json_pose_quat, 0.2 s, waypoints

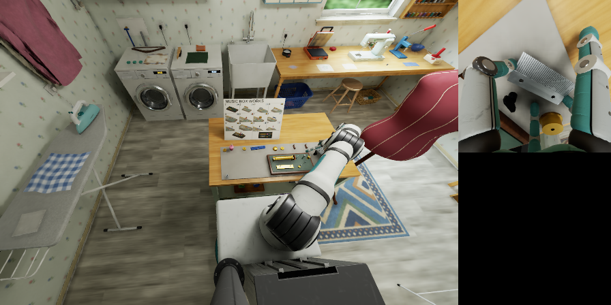R 518 -525 23, 0 -1 -100, -100 -6 0, 94, tips 0 -58 146, 101 -33 139, 36 55 146, -24 33 145, -102 -33 138. Base. Camera 3 192 941, 53 -5 -84, -9 -100 1
{"arm": {"position": [0.518, -0.525, 0.023], "rotation": [0.003, 0.728, -0.685, 0.002], "gripper": 0.094, "thumb": [0.000, -0.058, 0.146], "index": [0.101, -0.033, 0.139], "middle": [0.036, 0.055, 0.146], "ring": [-0.024, 0.033, 0.145], "little": [-0.102, -0.033, 0.138]}, "base": [0.000, 0.000, 0.000]}

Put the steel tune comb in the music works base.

{"arm": {"position": [0.518, -0.524, 0.034], "rotation": [-0.001, 0.727, -0.686, 0.003], "gripper": 0.077, "thumb": [0.000, -0.043, 0.144], "index": [0.097, -0.032, 0.142], "middle": [0.026, 0.031, 0.144], "ring": [-0.025, 0.034, 0.145], "little": [-0.097, -0.031, 0.142]}}
